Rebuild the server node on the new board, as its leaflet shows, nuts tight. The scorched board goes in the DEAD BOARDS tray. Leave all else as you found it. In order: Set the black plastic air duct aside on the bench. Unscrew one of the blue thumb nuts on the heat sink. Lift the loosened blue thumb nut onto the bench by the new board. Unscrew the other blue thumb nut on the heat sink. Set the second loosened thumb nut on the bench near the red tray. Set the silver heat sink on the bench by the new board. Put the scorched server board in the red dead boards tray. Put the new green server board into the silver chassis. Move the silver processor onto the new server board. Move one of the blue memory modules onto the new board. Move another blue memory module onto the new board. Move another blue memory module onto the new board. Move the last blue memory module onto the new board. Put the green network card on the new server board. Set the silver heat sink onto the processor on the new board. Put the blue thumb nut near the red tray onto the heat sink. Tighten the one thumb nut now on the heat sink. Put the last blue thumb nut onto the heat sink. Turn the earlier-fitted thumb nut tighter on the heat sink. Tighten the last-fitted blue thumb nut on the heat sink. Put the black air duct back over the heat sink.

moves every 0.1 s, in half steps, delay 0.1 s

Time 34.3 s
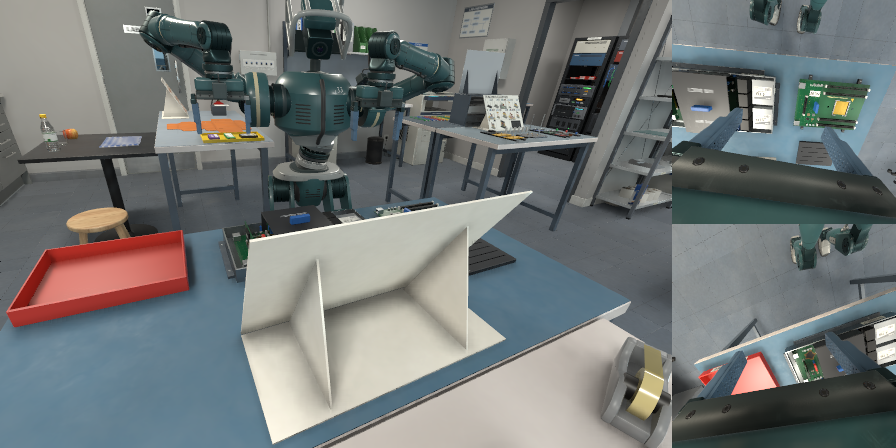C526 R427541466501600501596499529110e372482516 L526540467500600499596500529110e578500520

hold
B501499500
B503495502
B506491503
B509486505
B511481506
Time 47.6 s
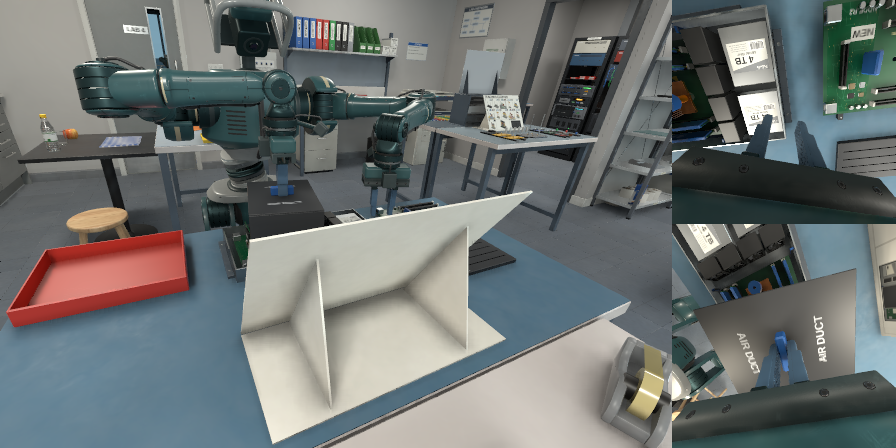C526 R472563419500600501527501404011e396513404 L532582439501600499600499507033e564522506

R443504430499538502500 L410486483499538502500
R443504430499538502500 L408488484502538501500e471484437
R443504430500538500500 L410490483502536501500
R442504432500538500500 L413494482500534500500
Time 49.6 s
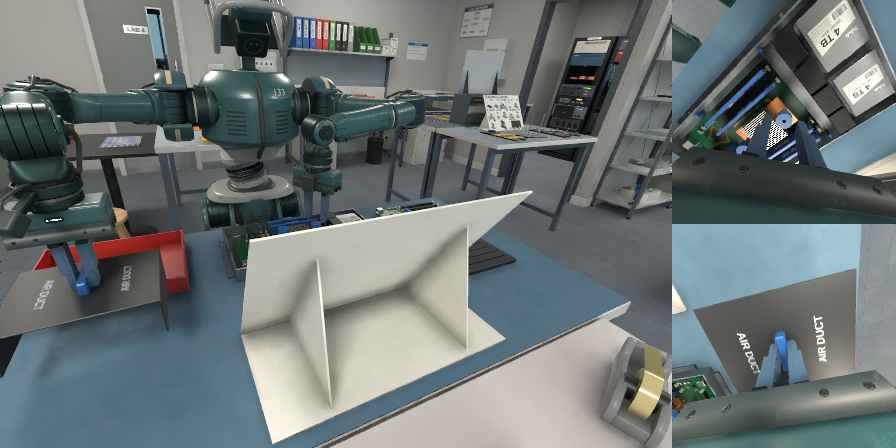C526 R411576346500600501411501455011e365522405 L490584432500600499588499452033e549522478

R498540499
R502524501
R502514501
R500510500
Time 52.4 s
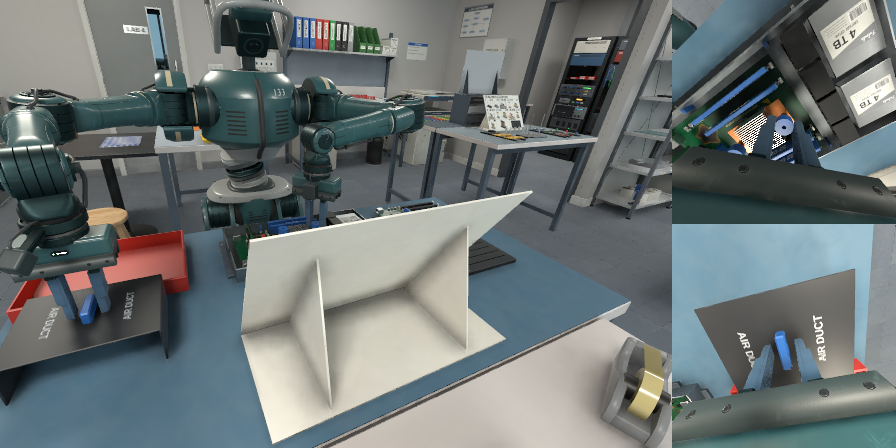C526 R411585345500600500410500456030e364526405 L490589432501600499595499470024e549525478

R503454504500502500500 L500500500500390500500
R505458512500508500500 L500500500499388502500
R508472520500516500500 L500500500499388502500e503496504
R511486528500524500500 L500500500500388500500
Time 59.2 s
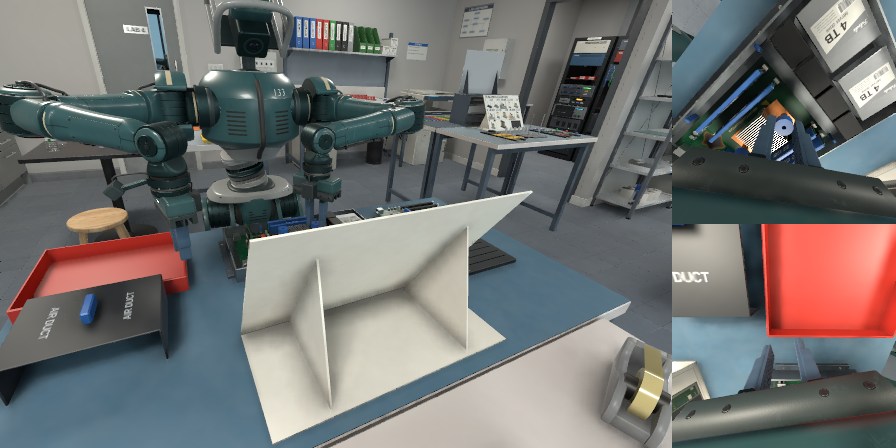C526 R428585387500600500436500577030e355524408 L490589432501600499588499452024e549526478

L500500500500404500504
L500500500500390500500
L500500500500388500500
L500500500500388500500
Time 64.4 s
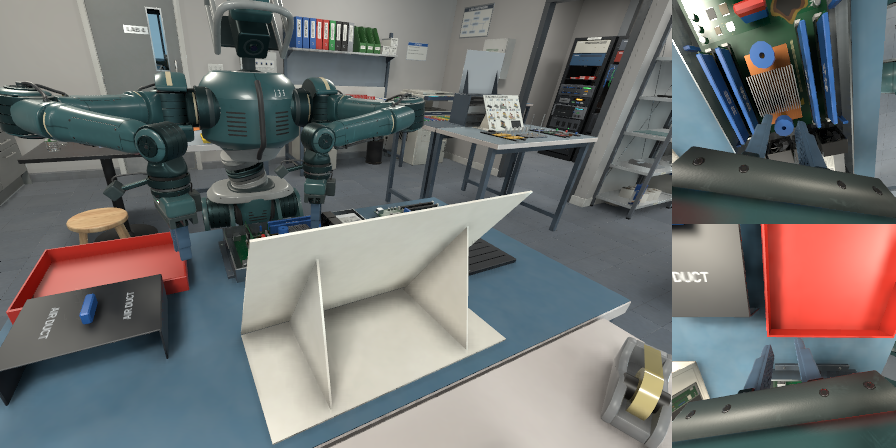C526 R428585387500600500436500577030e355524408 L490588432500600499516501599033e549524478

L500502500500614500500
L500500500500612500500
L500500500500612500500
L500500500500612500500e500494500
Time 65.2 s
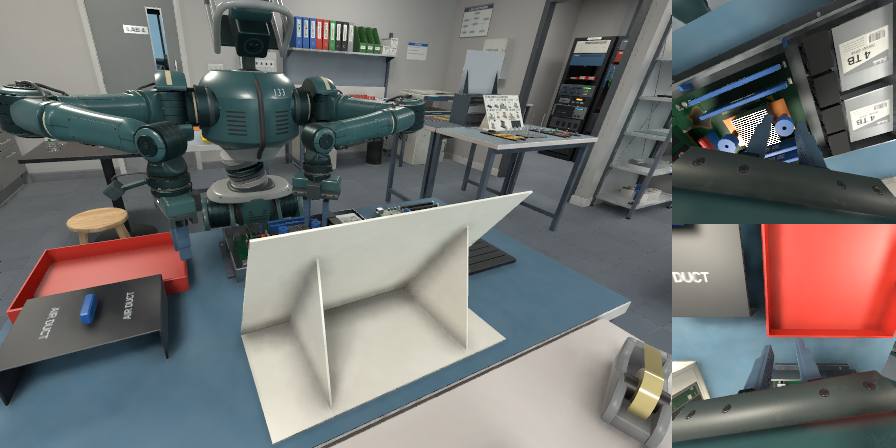C526 R428585387500600500436500577030e355524408 L490589432500600499597500474033e549525478

L500500500
L500500500501506498500
hold
L500500500
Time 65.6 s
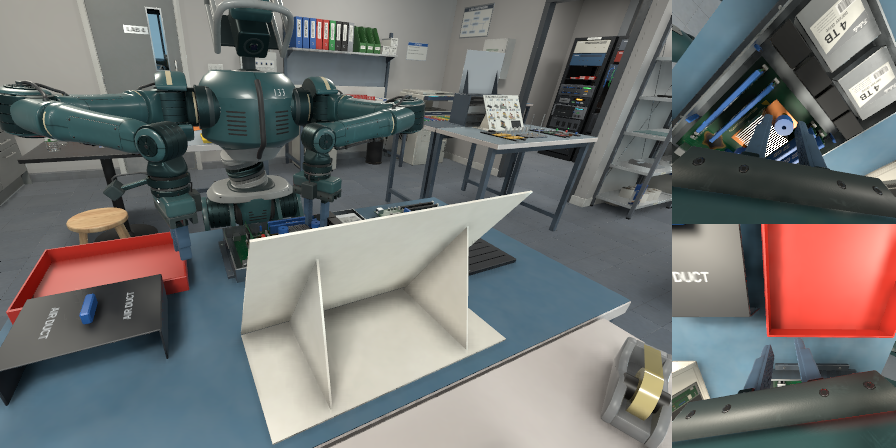C526 R428585387500600500436500577030e355524408 L490588432500600499588499452033e549525478

L500500500500498500486
hold
hold
hold
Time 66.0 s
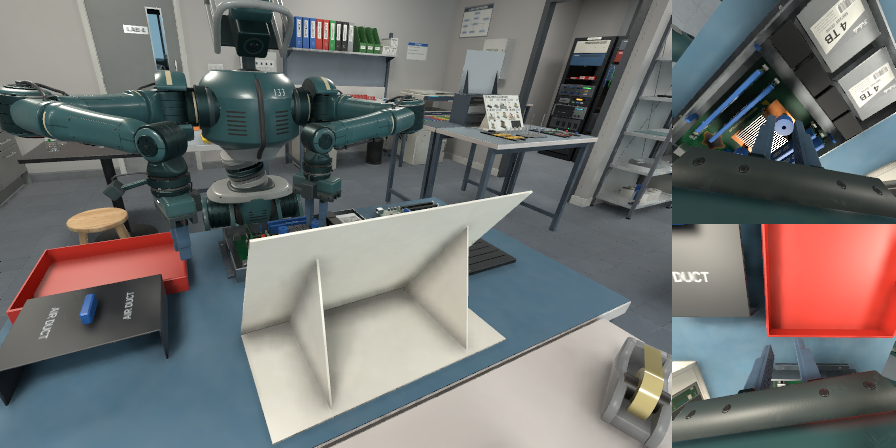C526 R428585387500600500436500577030e355524408 L490588432501600499588499452024e549525478

L500500500499498502500
L500500500500462500493
L500500500500418500504
L500500500500394500500e500496500
L500500500500390500500
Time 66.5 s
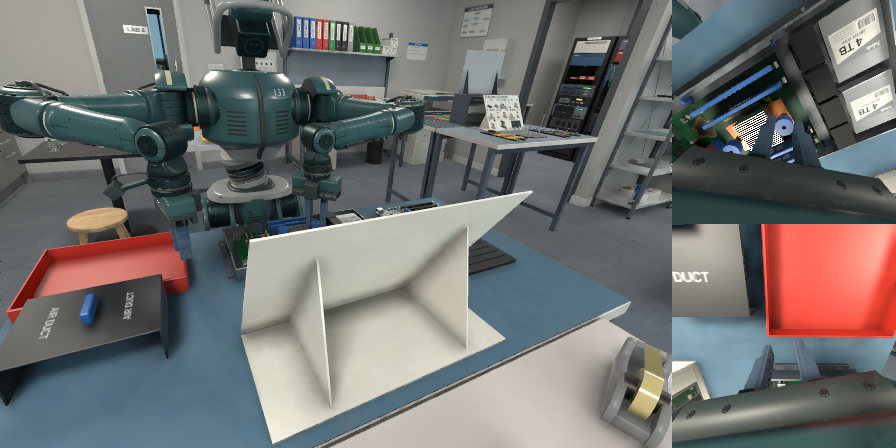C526 R428585387500600500436500577030e355524408 L490588432500600499596499471024e549526478

L500500500500388500500
L500500500500388500500
L500500500500386500500e498494499
L500500500500388500500
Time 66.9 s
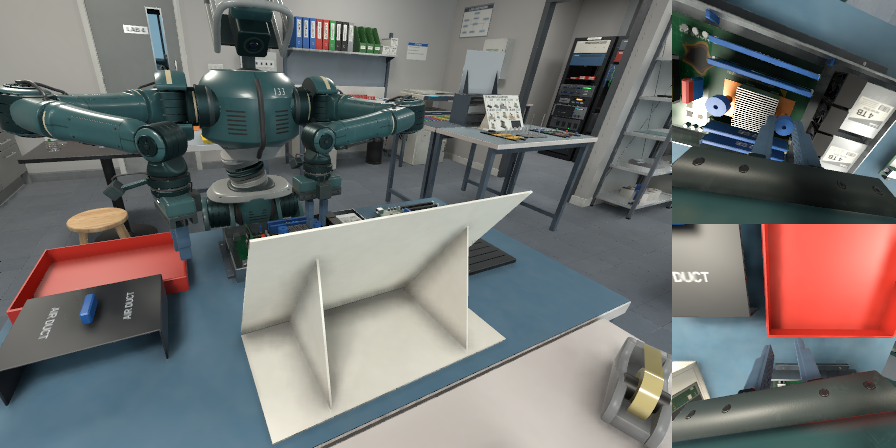C526 R428585387500600500436500577030e355523408 L490588432500600499581501559024e549525478

L500500500500388500500
L500500500500388500500
L500500500500388500500
L500500500500388500500
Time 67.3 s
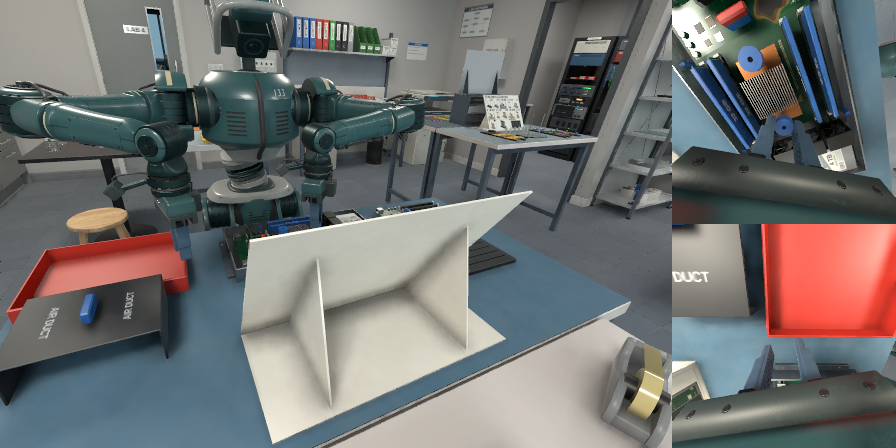C526 R428585387500600500436500577030e355524408 L490588432500600499510501599024e549525478

L500500500500388500500
L500500500500388500500
L500500500500386500500e500494500
L500500500500388500500
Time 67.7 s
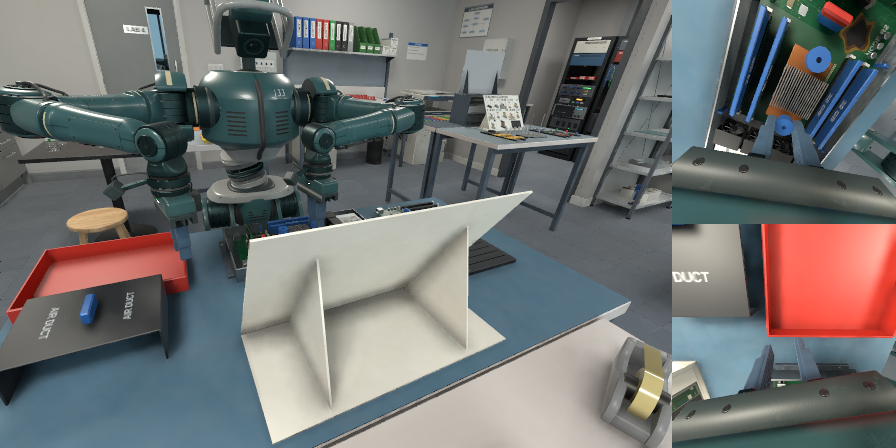C526 R428585387500600500436500577030e355524408 L490588432500600499433501574024e549525478

L500500500500388500500
L500500500500388500500
L500500500500388500500
L500500500500388500500e500496500
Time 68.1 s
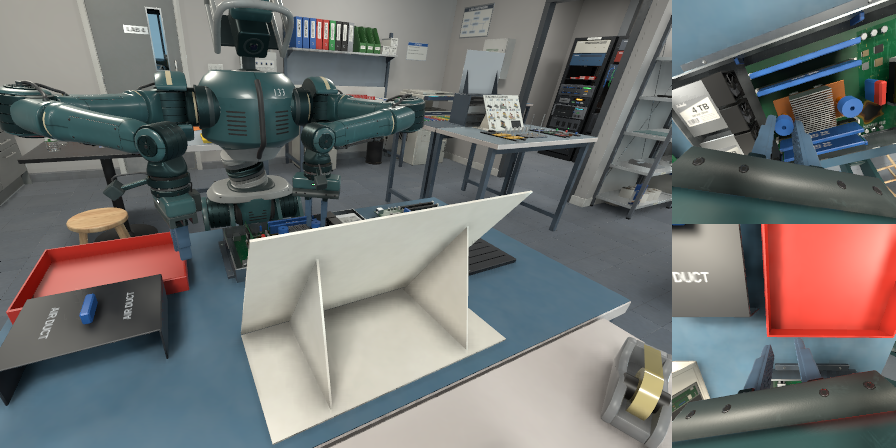C526 R428585387500600500436500577030e355524408 L490588432500600499400500499024e549525478

L500500500500388500500
L500500500500388500500
L500500500500386500500
L500500500500388500500
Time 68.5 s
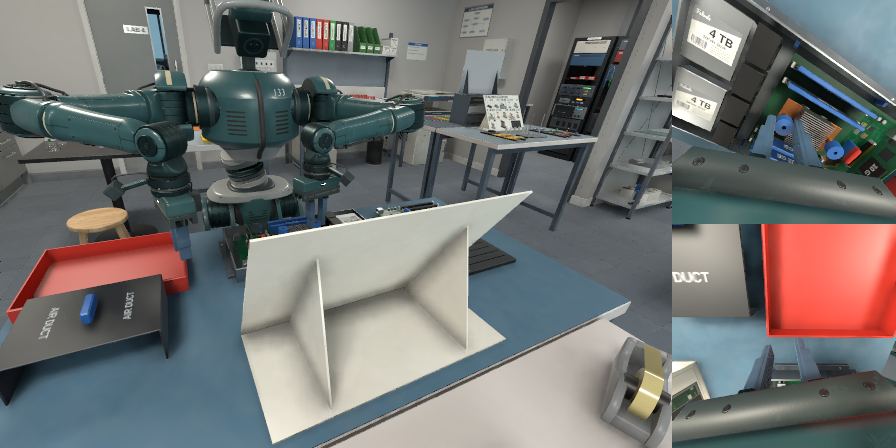C526 R428585387500600500436500577030e355524408 L490588432501600499433499425024e549525478

L500500500500390500500e500496500
L500500500500392500500
L500500500500424500500
L500500500500470500500
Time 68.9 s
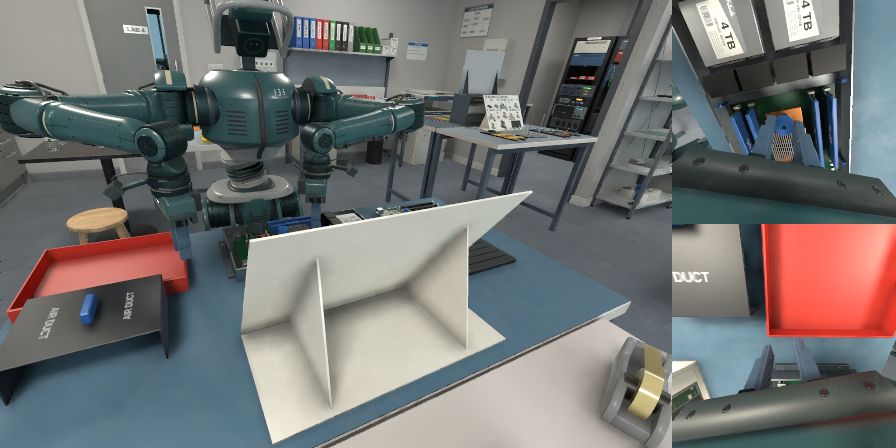C526 R428585387500600500436500577030e355524408 L490588432501600499510499400024e549524478

L500500500500494500500
hold
L500500500500500500510
L500500500500500500509
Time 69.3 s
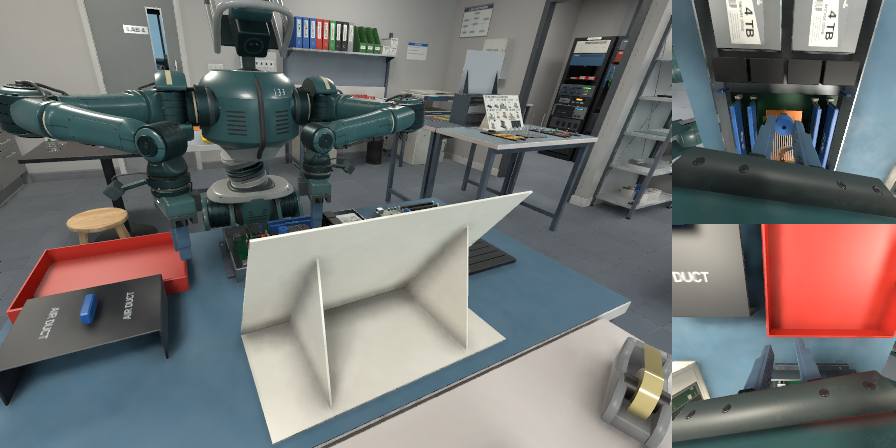C526 R428585387500600500436500577030e355524408 L490588432501600499523499403024e549524478

hold
hold
L500500500500502500500
L500500500500538500500
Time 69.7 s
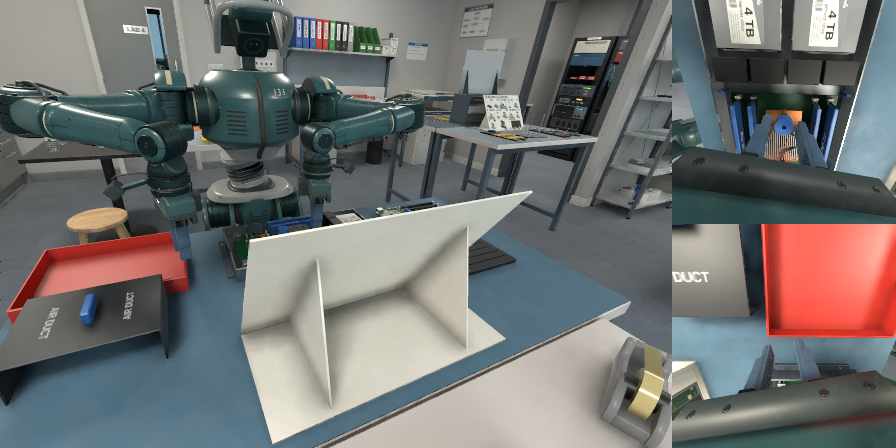C526 R428585387500600500436500577030e355524408 L490588432501600499523499403034e549525478

L500500500500582500500
L500500500500606500500
L500500500500612500500e500496500
L500500500500612500500
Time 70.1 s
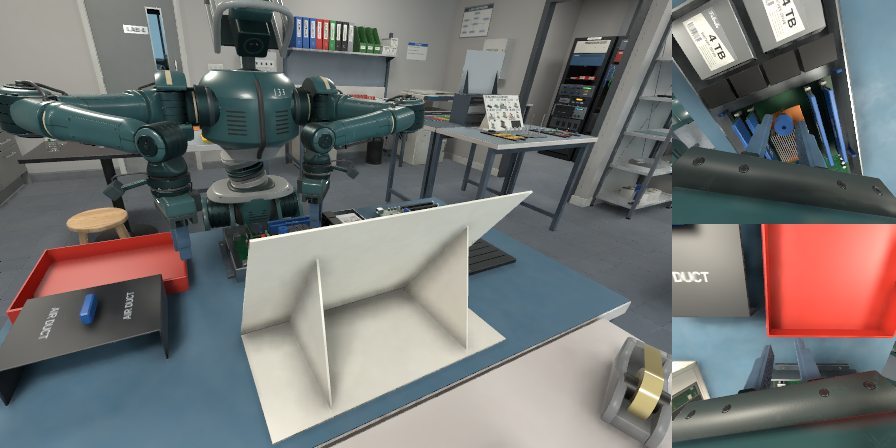C526 R428585387500600500436500577030e355524408 L490588432501600499474499403033e549525478

L500500500500612500500
L500500500500612500500
L500498500500614500500
L500500500500614500500
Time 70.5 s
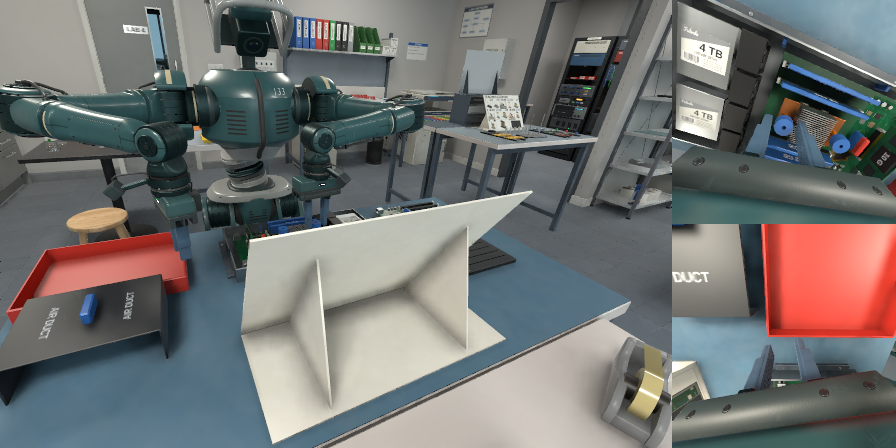C526 R428585387500600500436500577030e355523408 L490588432501600499411500455033e549525478

L500500500500612500500e498494499
L500500500500610500500
L500500500500612500500
L500500500500614500500
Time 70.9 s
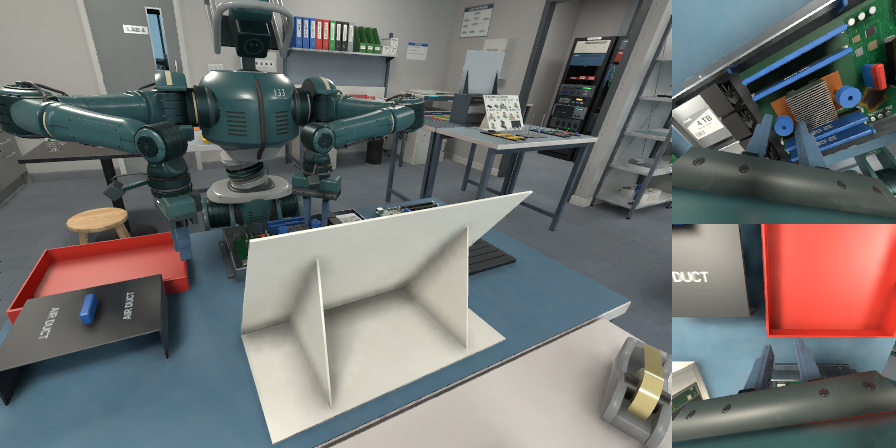C526 R428585387500600500436500577030e355524408 L490588432501600499403501526033e549524478

L500500500500612500500
L500500500500612500500
L500500500500612500500e500498500
L500500500500612500500
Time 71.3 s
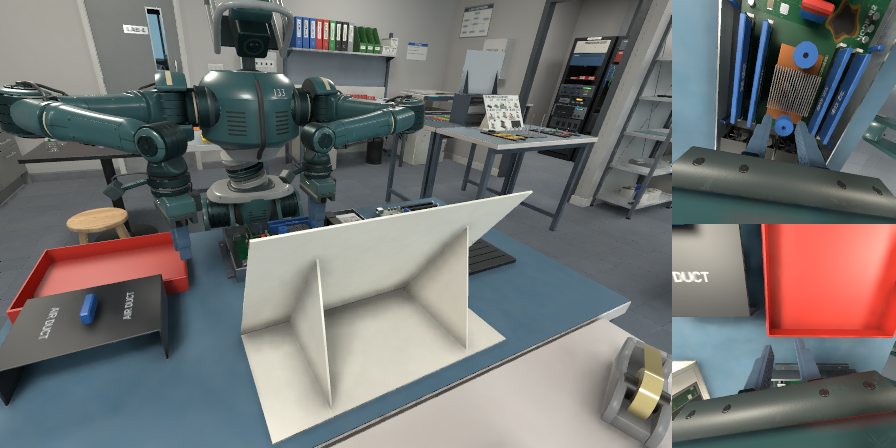C526 R428585387500600500436500577030e355524408 L490588432501600498465502594033e549525478

L500500500500612500500
L500500500500612500500
L500500500500612500500e498494499
L500500500500612500500
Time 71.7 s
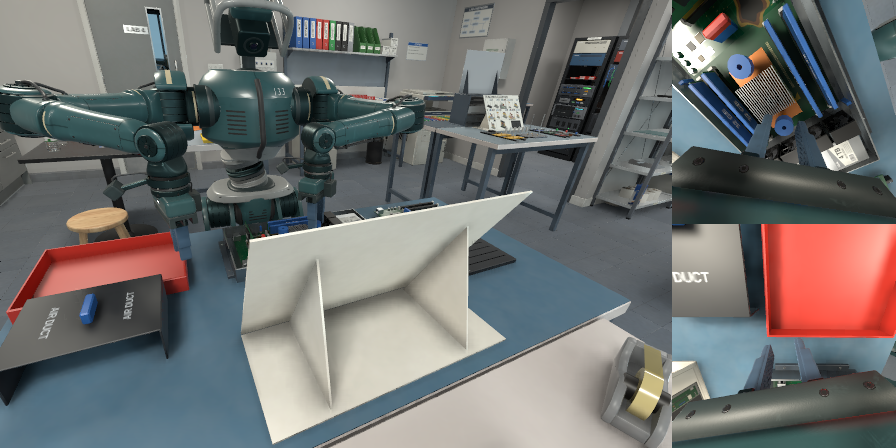C526 R428585387500600500436500577030e355523408 L490588432500600498546501589033e549525478

L500500500500612500500
L500500500501614498500
L500500500501612498500
L500500500500612500500
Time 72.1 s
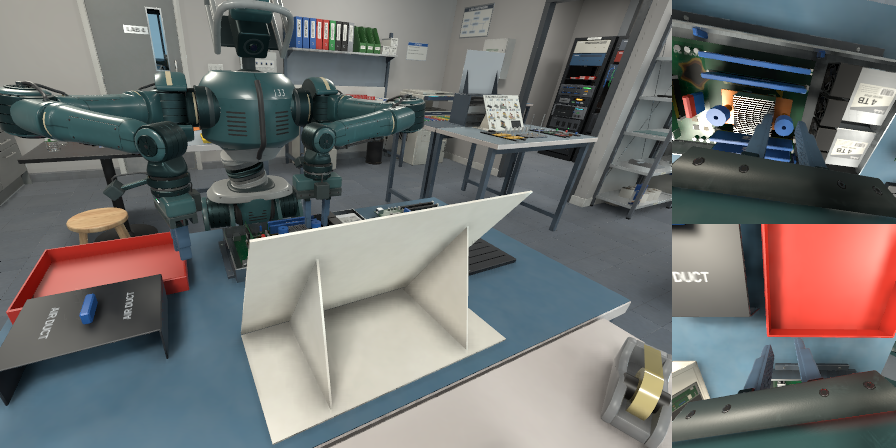C526 R428585387500600500436500577030e355524408 L490588432500600499597500525033e549525478

L500500500500608500500e500498500
L500500500500574500500
hold
hold
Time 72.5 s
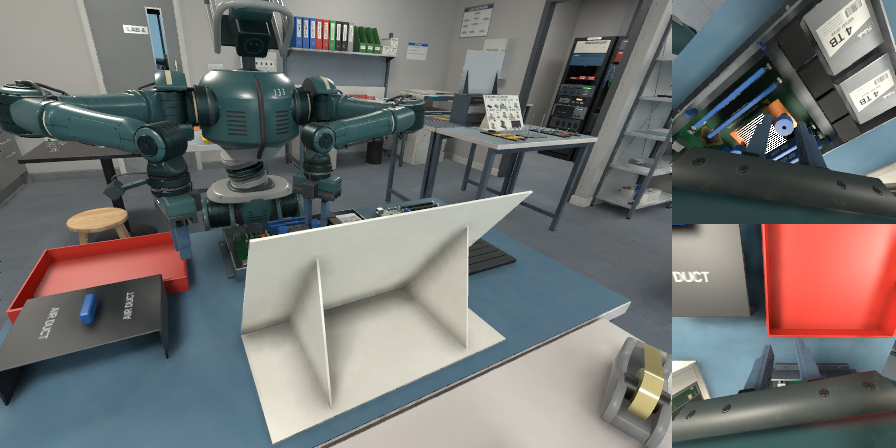C526 R428584387500600500436500577030e355523408 L490588432500600499591499458033e549525478

L500500500500500500500
hold
L500500500500500500485
hold
hold
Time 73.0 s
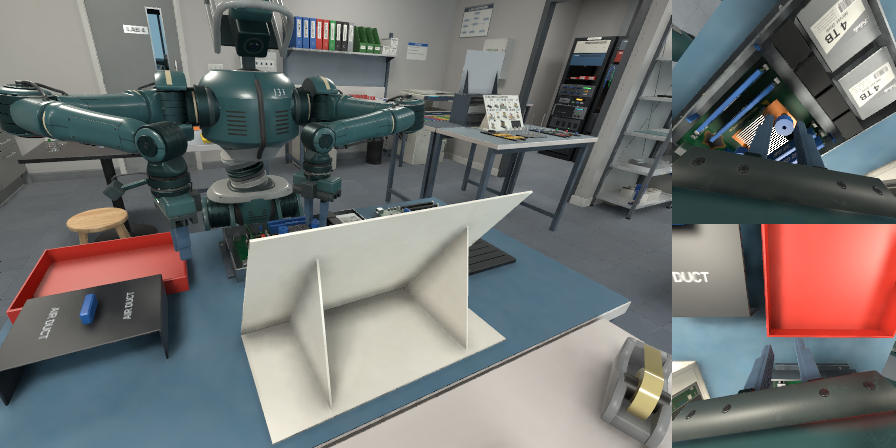C526 R428585387500600500436500577030e355524408 L490588432500600499588499452025e549525478

hold
L500500500500496500500
L500500500500462500493
L500500500500418500504
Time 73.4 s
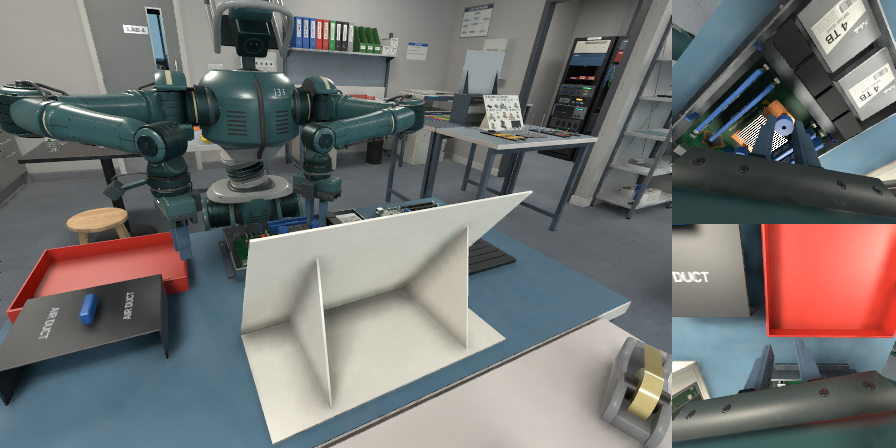C526 R428585387500600500436500577030e355524408 L490588432500600499590499456024e549525478

L500500500500394500500
L500500500500388500500e500494500
L500500500500388500500
L500500500500388500500
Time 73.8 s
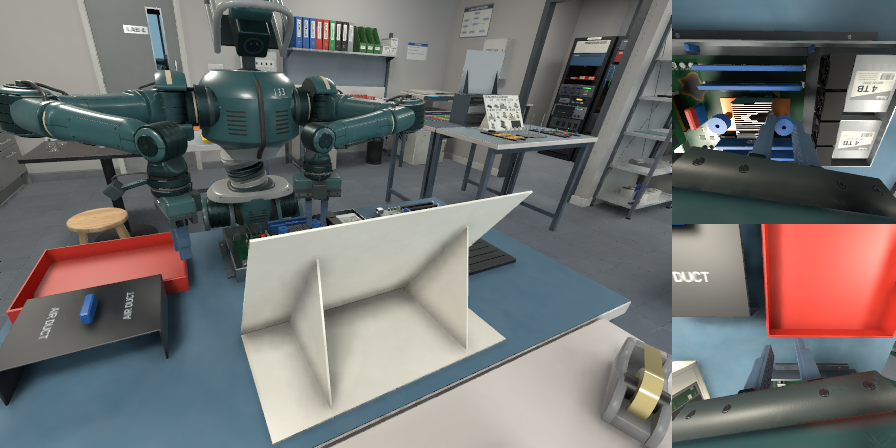C526 R428585387500600500436500577030e355523408 L490588432500600499598500521024e549525478

L500500500500388500500
L500500500500388500500
L500500500500388500500
L500500500500386500500e500496500
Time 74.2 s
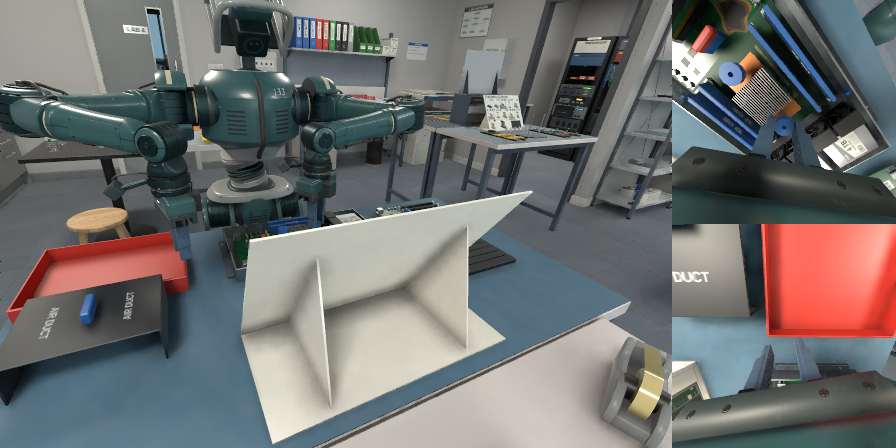C526 R428585387500600500436500577030e355523408 L490588432501600499541501591024e549525478

L500500500500386500500
L500500500500388500500
L500500500500388500500
L500500500500388500500e498494499
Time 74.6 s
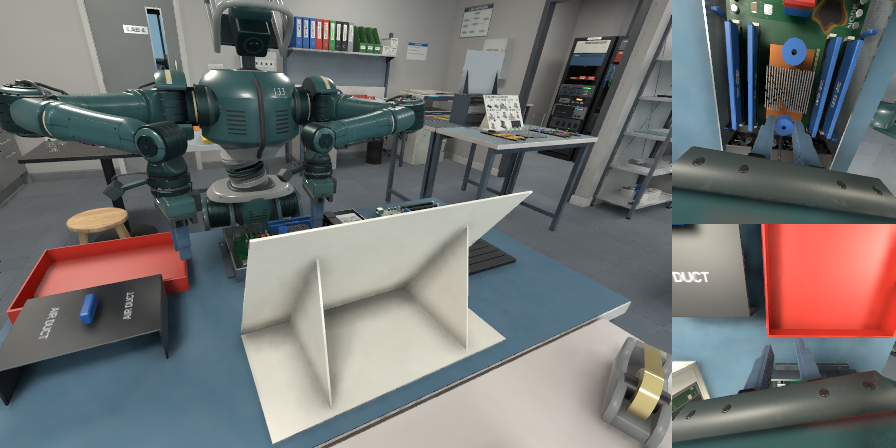C526 R428585387500600500436500577030e355523408 L490588432500600499468501595024e549525478

L500500500500388500500
L500500500500388500500
L500500500500386500500
L500500500500386500500
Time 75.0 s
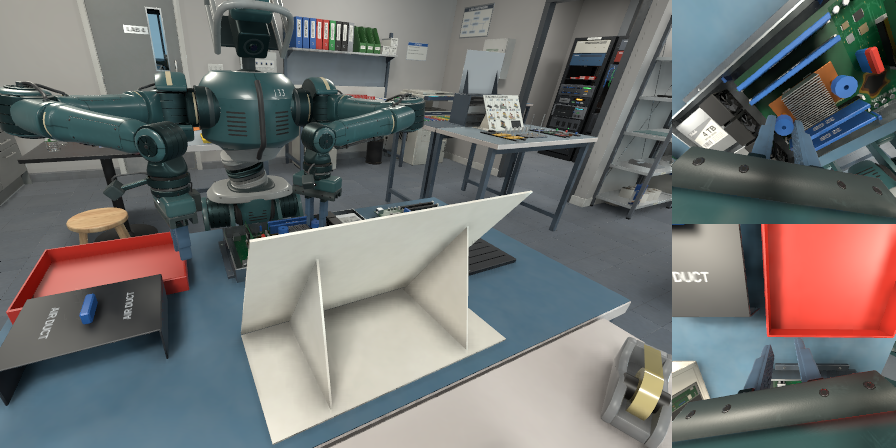C526 R428585387500600500436500577030e355524408 L490588432500600499405501531024e549524478

L500500500500388500500
L500500500500388500500
L500500500500388500500
L500500500500388500500e500496500
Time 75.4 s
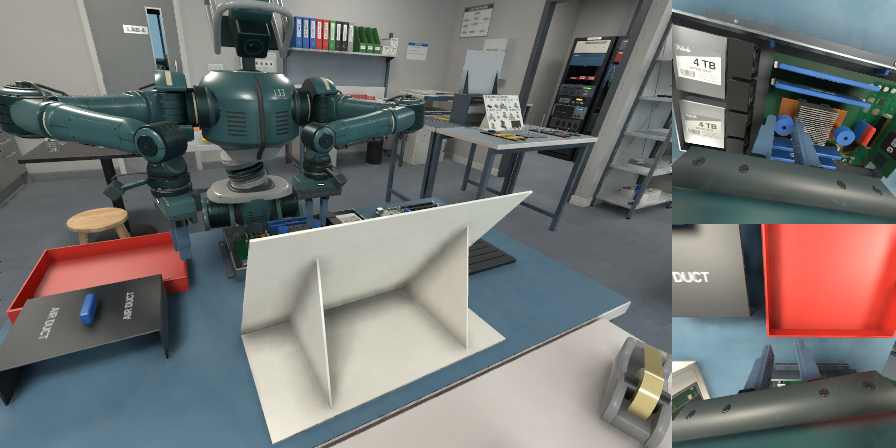C526 R428585387500600500436500577030e355524408 L490588432500600499414500450024e549525478

L500500500500388500500
L500500500500388500500
L500500500500388500500
L500500500500390500500e500496500
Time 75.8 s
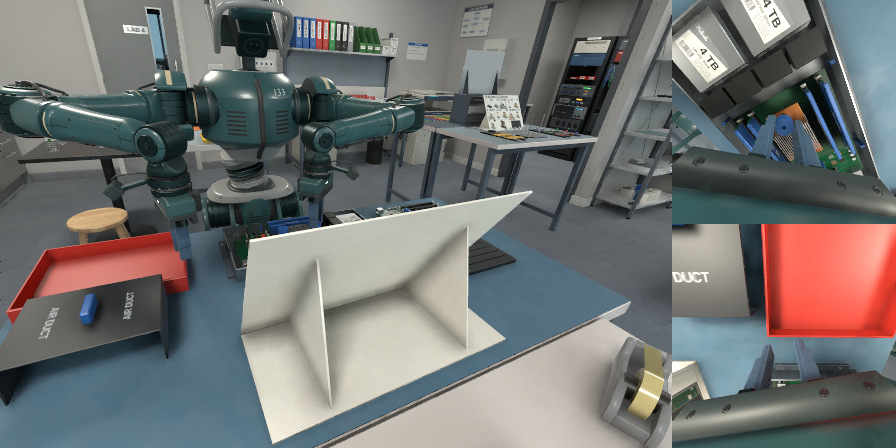C526 R428585387500600500436500577030e355524408 L490588432500600499480499402024e549525478

L500500500500426500500
L500500500500470500500
hold
hold
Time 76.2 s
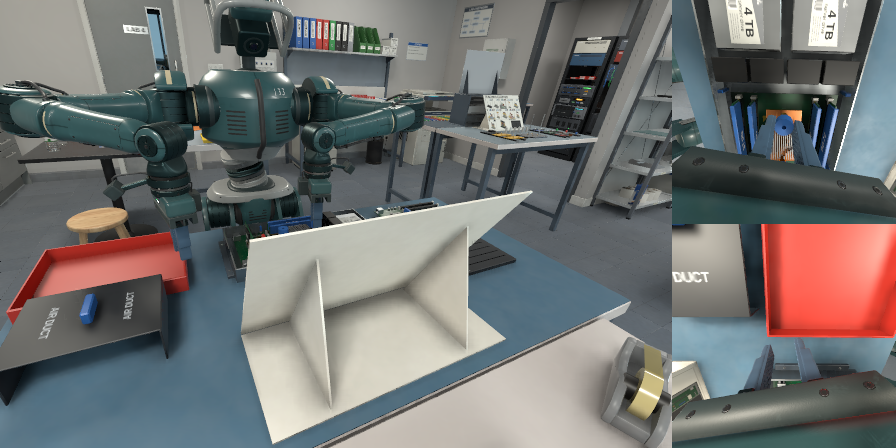C526 R428585387500600500436500577030e355523408 L490588432500600499523499403024e549524478

L500500500500500500510
L500500500500500500509
hold
hold
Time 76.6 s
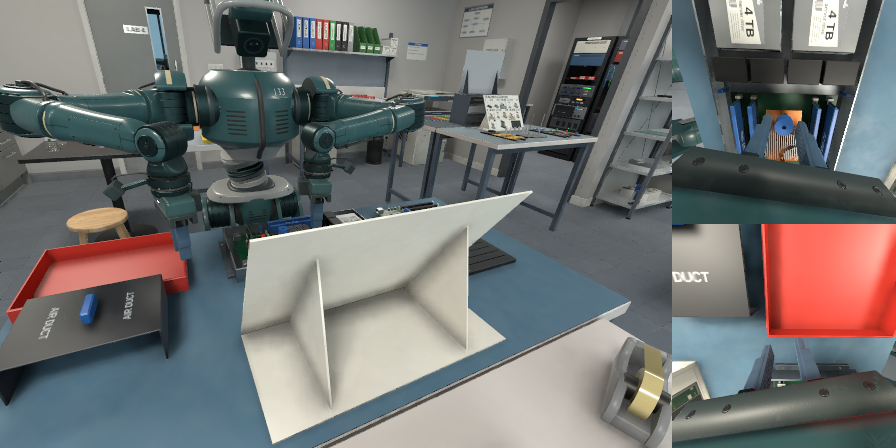C526 R428585387500600500436500577030e355523408 L490588432500600499523499403033e549524478

L500500500500516500500
L500500500500556500500
L500500500500592500500
L500500500500606500500
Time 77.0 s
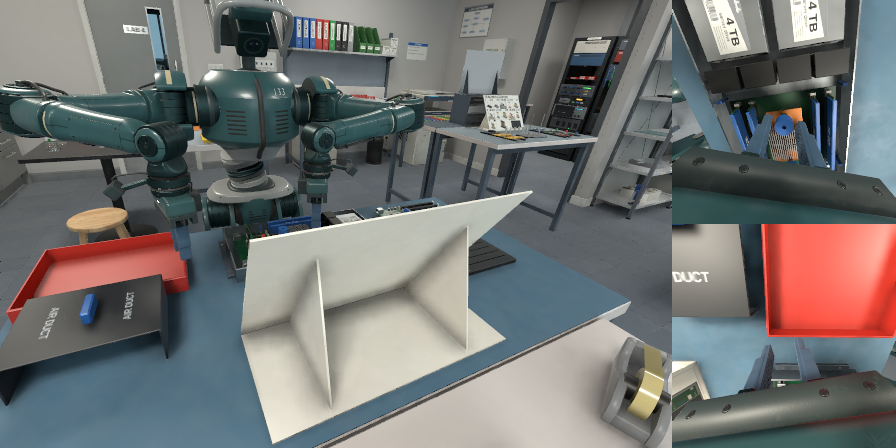C526 R428585387500600500436500577030e355523408 L490588432500600499496499400033e549524478

L500500500500606500500
L500500500500604500500e500496500
L500500500500606500500
L500498500500608500500
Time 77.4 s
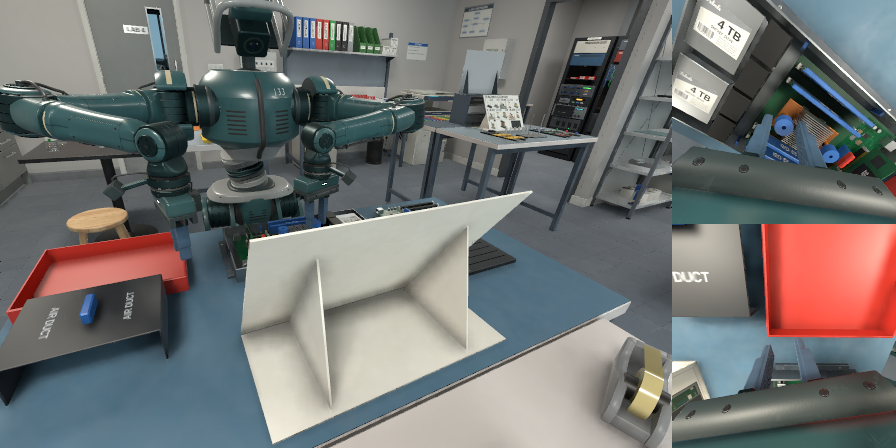C526 R428585387500600500436500577030e355523408 L490588432500600499426499433033e549525478

L500500500500606500500
L500500500498606499500
L500500500500606500500e500498500
L500500500500606500500
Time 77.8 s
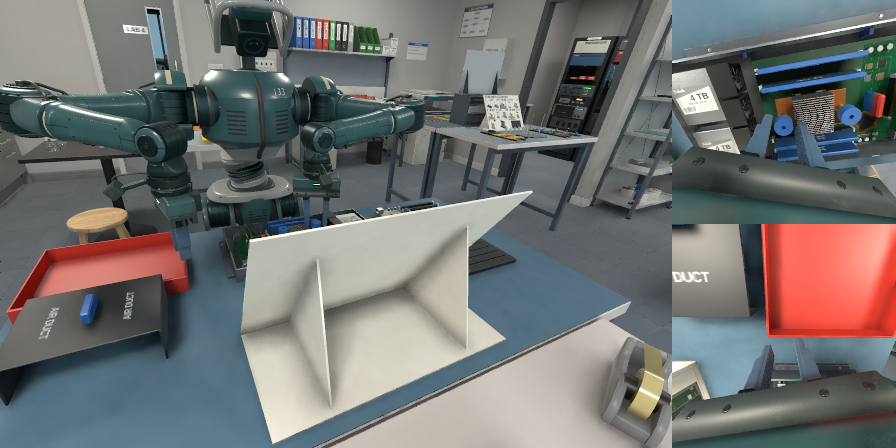C526 R428585387500600500436500577030e355523408 L490588432501600499400501506033e549525478

L500500500500606500500
L500500500500606500500
L500500500500604500500e500498500
L500500500500604500500
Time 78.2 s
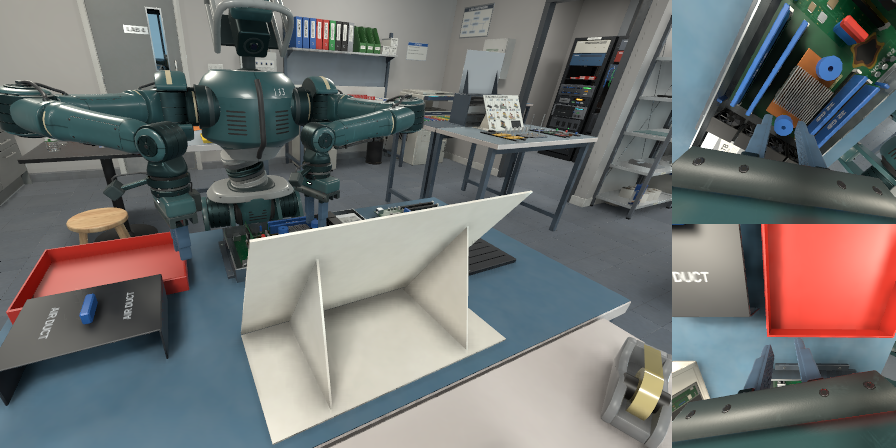C526 R428585387500600500436500577030e355523408 L490588432501600499434501575033e549525478

L500500500500606500500
L500500500500606500500
L500500500500606500500
L500500500500606500500e498494499
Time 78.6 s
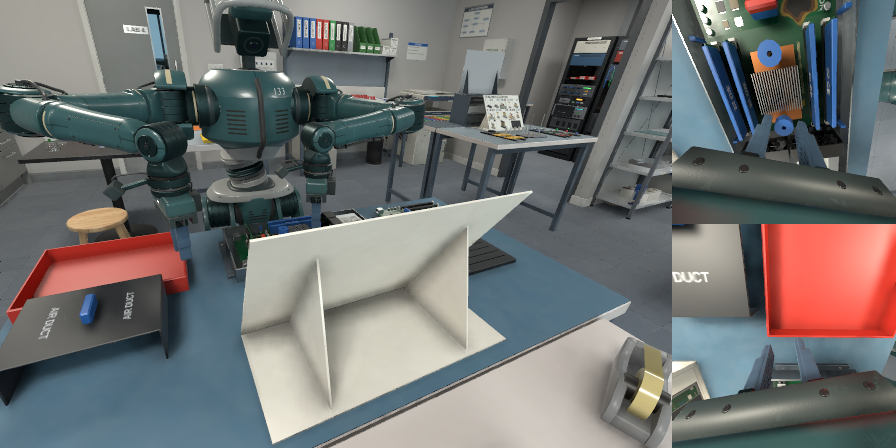C526 R428585387500600500436500577030e355523408 L490588432500600498507502600033e549525478

L500500500500590500500
L500500500500550500500
hold
hold
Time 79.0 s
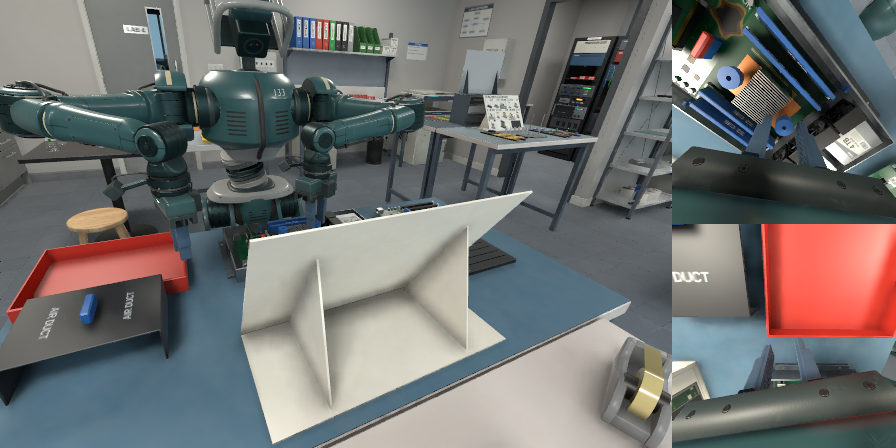C526 R428585387500600500436500577030e355524408 L490588432500600498555501583033e549525478

L500500500500498500485
hold
hold
hold
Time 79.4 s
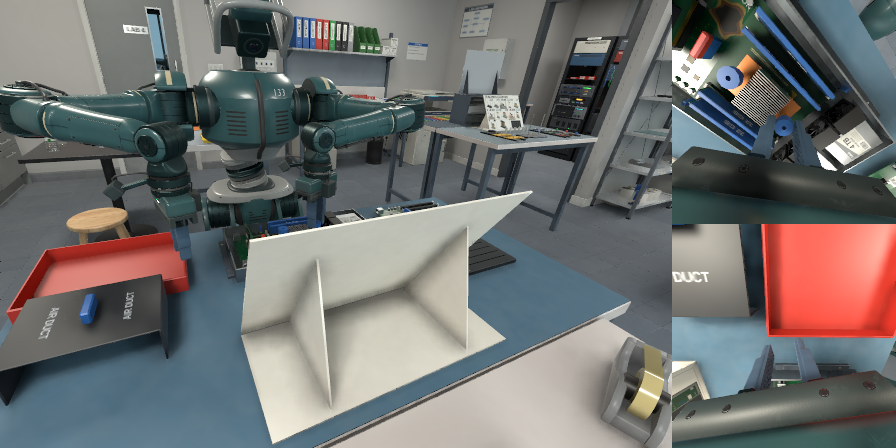C526 R428585387500600500436500577030e355524408 L490588432500600498555501584024e549525478

L500500500500498500500
L500500500502464501493
L500500500502422501504
L500500500500400500500
L500500500500394500500
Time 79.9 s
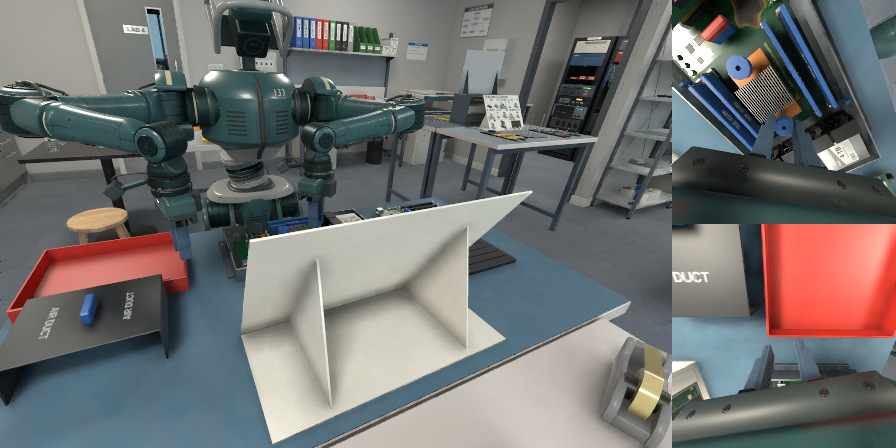C526 R428585387500600500436500577030e355524408 L490588432500600499530501596024e549525478

L500500500500394500500
L500500500500394500500e500494500
L500500500500394500500
L500500500500394500500
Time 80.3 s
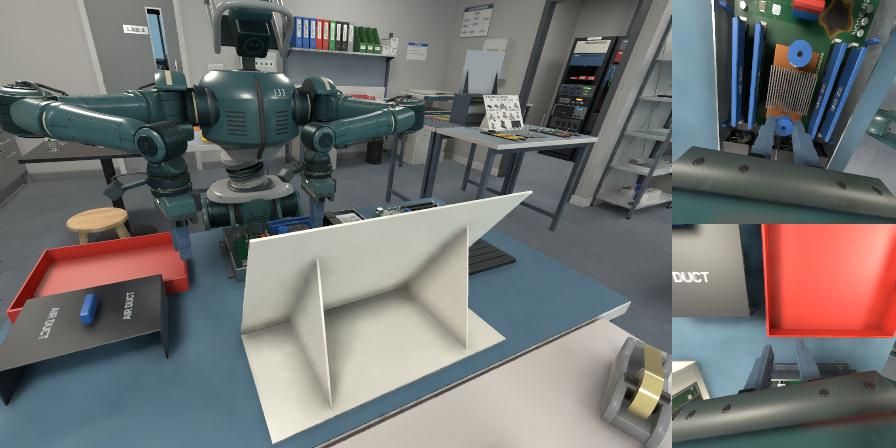C526 R428585387500600500436500577030e355524408 L490588432500600498453502588024e549525478

L500500500500392500500
L500500500500394500500
L500500500500394500500
L500500500500392500500e500494500
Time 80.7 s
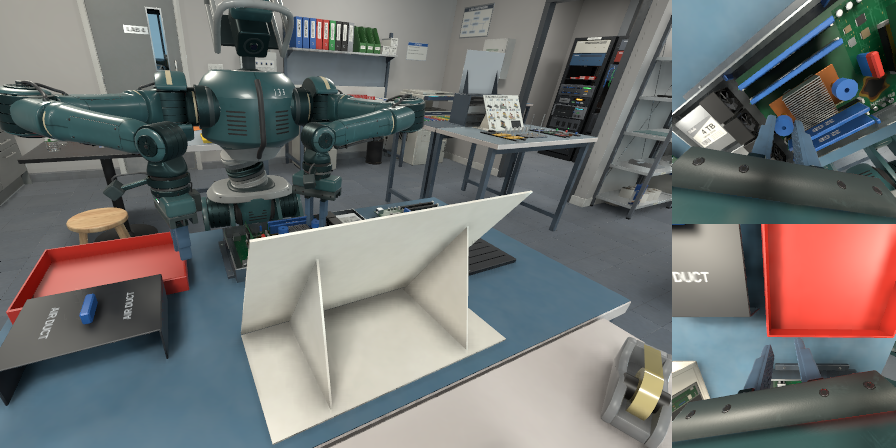C526 R428585387500600500436500577030e355524408 L490588432501600499404501528024e549525478

L500500500500394500500
L500500500500392500500
L500500500500392500500
L500500500499392502500
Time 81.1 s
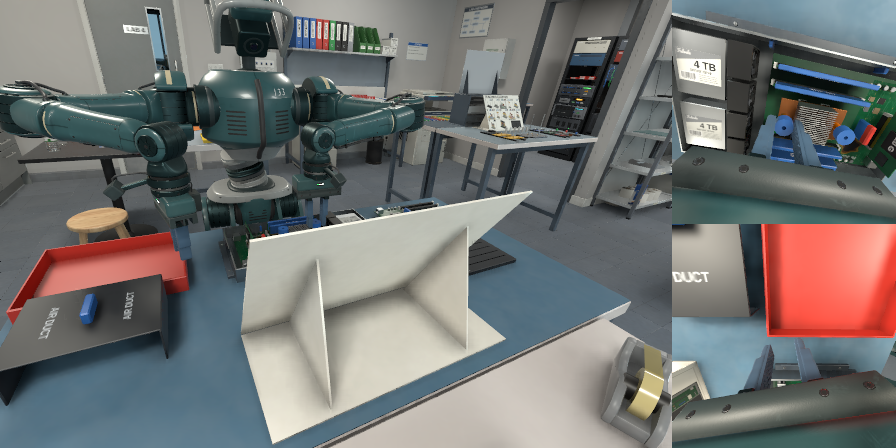C526 R428585387500600500436500577030e355524408 L490588432501600499413500451024e549524478

L500500500500392500500
L500500500500392500500e500496500
L500500500500394500500
L500500500500398500500
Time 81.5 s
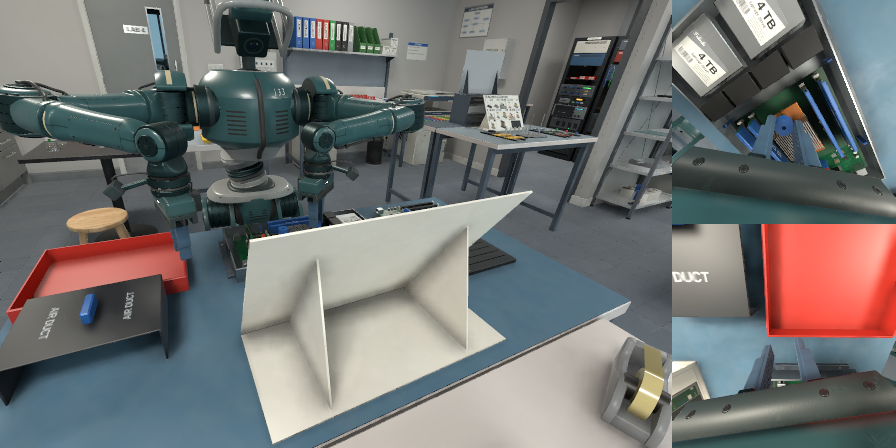C526 R428585387500600500436500577030e355523408 L490588432500600499475499403024e549525478

L500498500500430500500
L500496500500470500500
L500496500
hold
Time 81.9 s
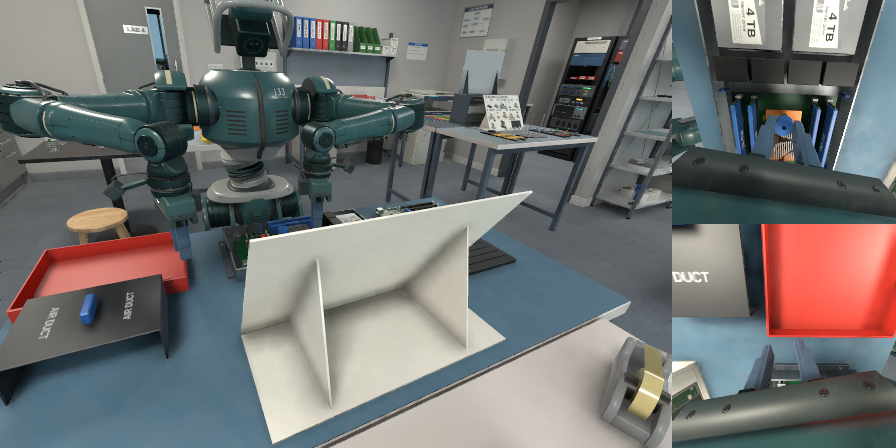C526 R428585387500600500436500577030e355523408 L490588432500600499525499403024e549524478

hold
R500500500500500500503 L500486500
R502500501 L500472500
R510498507 L502458501
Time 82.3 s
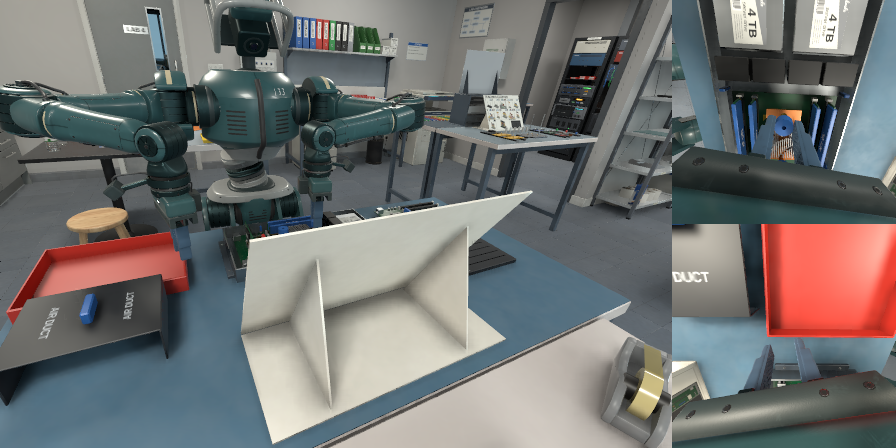C526 R428585387500600500436500577030e355523408 L490586432500600499525499403024e549524478

R519496516 L503452504500504500500
R533494529 L512458508500510500500
R545492540 L521474517500518500500
R560490551e545488486 L528486520500526500500
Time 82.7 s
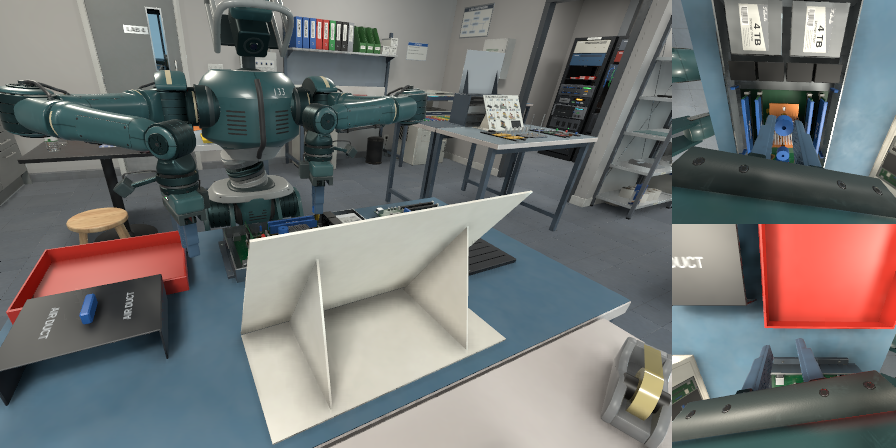C526 R432584390500600500436500577033e358523407 L491577433501600499522499402024e550520480

R570488561e559484484 L529492523500532500500e520490532
R574486567 L532498525500536500500e521494535
R576486568 L534500526500538500500
R577488566 L534504526502538501500
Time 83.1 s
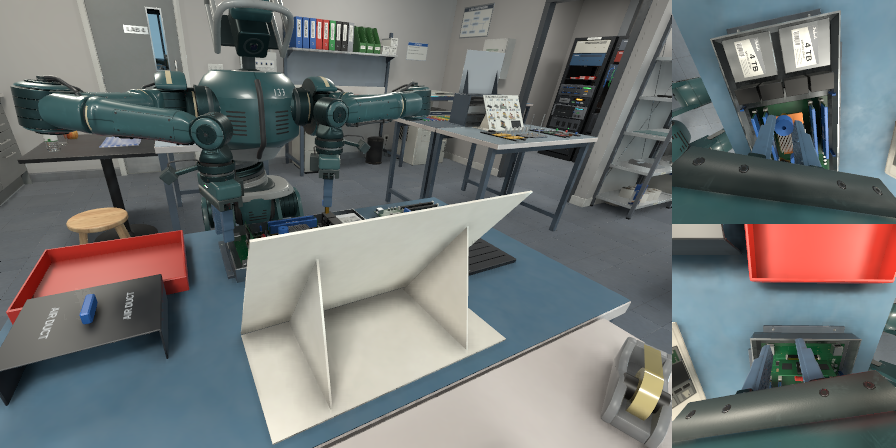C526 R446581403500600500436500577033e370520403 L497575437501600498499498400024e555518487

R577488566 L532504525500538500500
R573494564 L532506526500536500500
R566500561 L532506526500536500500
R552512548 L532506525500538500500
